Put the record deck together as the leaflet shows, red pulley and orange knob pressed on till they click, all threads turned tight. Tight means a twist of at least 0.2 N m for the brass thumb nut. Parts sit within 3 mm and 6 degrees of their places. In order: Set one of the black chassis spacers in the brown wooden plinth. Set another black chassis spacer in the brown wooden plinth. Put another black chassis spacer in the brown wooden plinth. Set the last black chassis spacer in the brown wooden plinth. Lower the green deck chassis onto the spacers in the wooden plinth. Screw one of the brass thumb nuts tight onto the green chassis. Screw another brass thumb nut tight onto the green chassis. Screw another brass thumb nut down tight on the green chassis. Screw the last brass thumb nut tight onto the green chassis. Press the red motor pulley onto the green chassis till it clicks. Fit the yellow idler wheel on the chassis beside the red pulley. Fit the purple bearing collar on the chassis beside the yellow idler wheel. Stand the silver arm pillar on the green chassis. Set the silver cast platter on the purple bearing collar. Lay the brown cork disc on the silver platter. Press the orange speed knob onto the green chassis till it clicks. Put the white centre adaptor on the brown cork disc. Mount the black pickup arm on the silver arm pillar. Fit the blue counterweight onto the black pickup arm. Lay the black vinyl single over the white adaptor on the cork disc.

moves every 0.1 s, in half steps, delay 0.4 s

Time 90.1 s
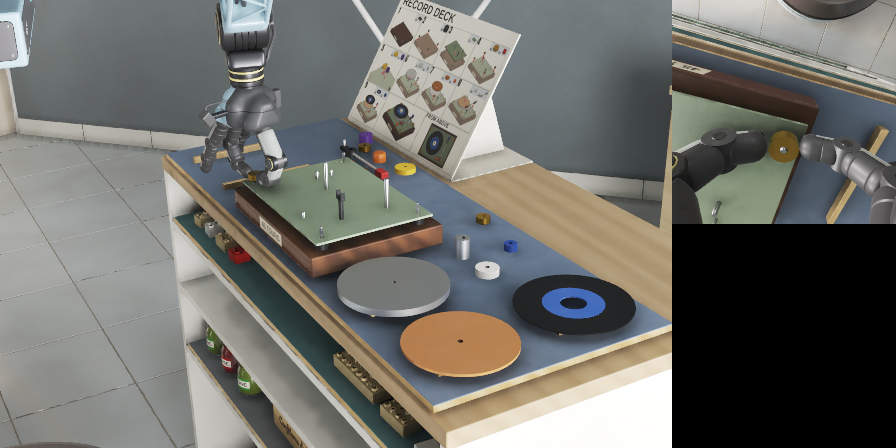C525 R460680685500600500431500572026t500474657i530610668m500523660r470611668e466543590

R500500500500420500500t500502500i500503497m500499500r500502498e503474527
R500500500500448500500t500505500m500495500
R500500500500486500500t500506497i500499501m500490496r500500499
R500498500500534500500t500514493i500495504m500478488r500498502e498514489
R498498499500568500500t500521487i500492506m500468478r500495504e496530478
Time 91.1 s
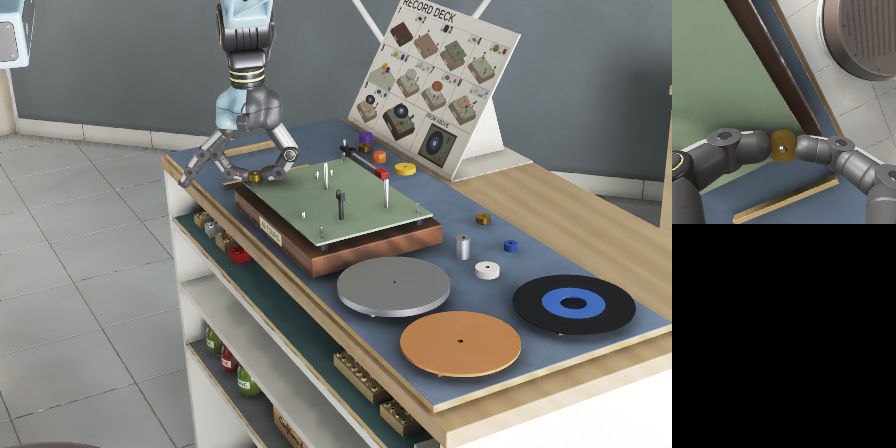C525 R460680685500600500402500519017t500478656i530618662m500518658r470616664e467534597

R498500499500588500500t500508496i500493504m500487494e492538473
R500500500500586500500t500506497i500493504m500491496
R500500500501586498500t500504498i500494504m500493497e491540474
R500500500501586498500i500495503m500494498
R498500499500586500500i500494503e490542476
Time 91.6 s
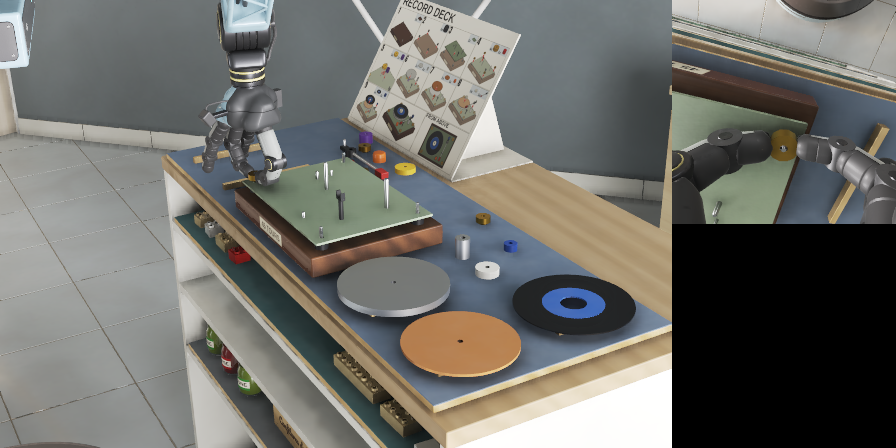C525 R460680685500600500445500583018t500478657i530606670m500519659r470603673e466543590

R498500499500568500500i500494503m500493497
R500500500500536500500i500496502
Rt500505498m500491496
Rt500504498m500492496
Rt500503499m500495498
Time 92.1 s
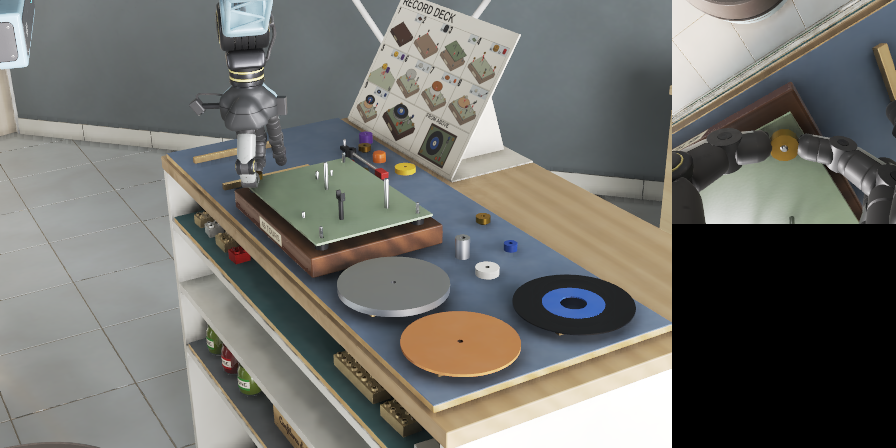C525 R460680685500600500519500598020t500478657i530597675m500521660r470602674e464553584

Rt500502499i500502499m500496498r500507496
Ri500503499
R498502499t500503499m500495498
Ri500501500m500494498
Rt500504499i500498501m500493498r500502499
Rt500505498m500491496
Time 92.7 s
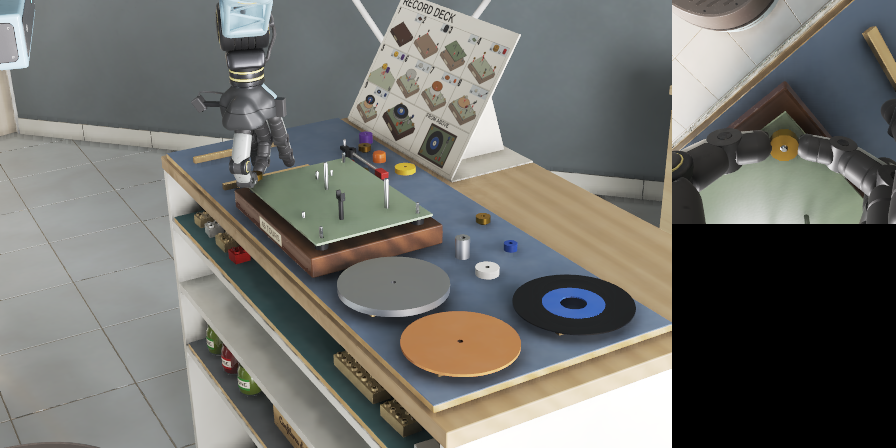C525 R460680685500600500528500596020t500478657i530595676m500521660r470603674e463555583

Rm500490496
Rm500492496
Rt500501499m500497499
Rt500499500i500501500m500500501r500499500
R498500499m500501500
R497500498500494500500t500499500
R497500498499464502500t500498500m500501500r500501500e504484508
R498500499500432500500m500501500e507470517
R500500500500416500500t500498500r500499501e508466520
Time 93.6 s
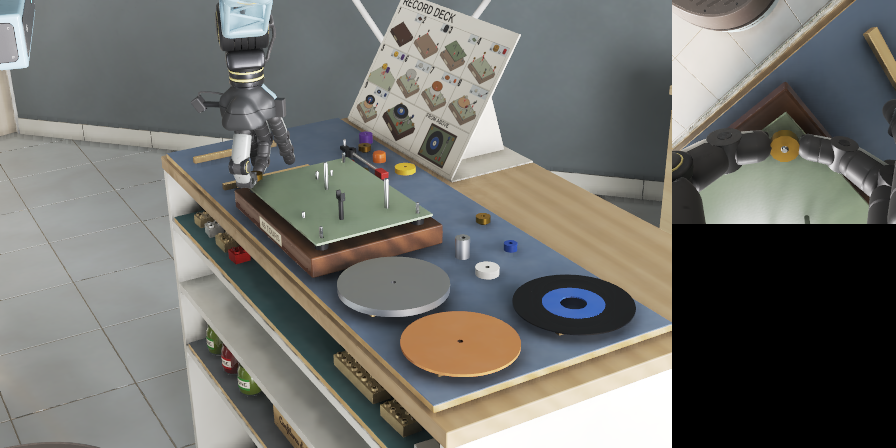C525 R460680685500600500527500596021t500477657i530596676m500522660r470607671e463555583

R500500500500414500500r500499501
R500498500500414500500i500506496r500504498e507464525
R502498501500414500500i500515491r500508494
R501500498500414500500t500499501i500520487e507464525
R500500500500414500500i500516489r500512490e505470523
